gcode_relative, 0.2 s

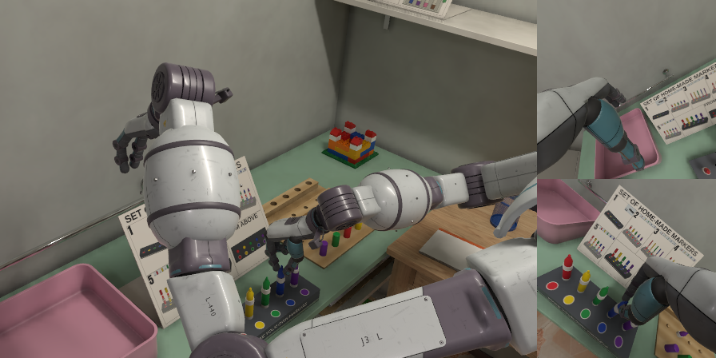R 621 45 135, 3 0 -100, 99 12 3, 2, tips 21 40 153, 24 69 155, 9 56 78. L 752 316 465, 0 0 -100, -100 0 0, 119, tips 22 14 152, 30 -130 154, 6 -130 154. Base. Camera 22 889 1050, 52 -67 -54, -77 -64 6

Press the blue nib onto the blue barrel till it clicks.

T1 G91 G1 X0.2 Y-0.2 Z-2.2 A0.0 B0.0 C0.0 S0.0
